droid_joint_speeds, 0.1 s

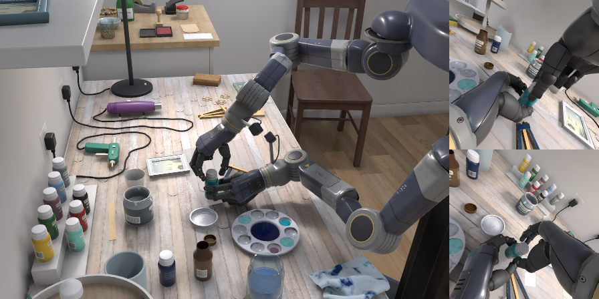R joints 41 80 -96 95 50 -61 55, 556 -136 78, -1 0 -100, 99 14 -1, 37, tips 15 21 124, 24 72 125, 6 73 125, -10 40 66, -21 39 59. L joints -19 35 -61 65 -45 -77 163, 554 -131 35, 77 -50 -41, -57 -81 -8, 30, tips 15 -23 124, 24 -68 126, 6 -68 125, -10 -43 56, -22 -42 51. Torso joints 498. Camera 693 847 768, -14 -84 -53, -99 16 2

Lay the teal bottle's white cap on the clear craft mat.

[-0.76, -0.11, 0.19, -0.33, -0.37, -1.58, 1.97, 0.61, 0.000, 0.000, 0.000, 0.000, 0.000, 0.000, 0.000, 0.000, 0.000, 0.000, 0.000, 0.000, 0.000, 0.000, 0.000, 0.00, 0.00, 0.00, 0.00, 0.00, 0.00, 0.00, 0.85, 0.000, 0.010, 0.000, 0.000, 0.000, 0.000, 0.003, -0.011, 0.005, 0.000, 0.000, 0.000, 0.000, 0.000, 0.000, 0.002]
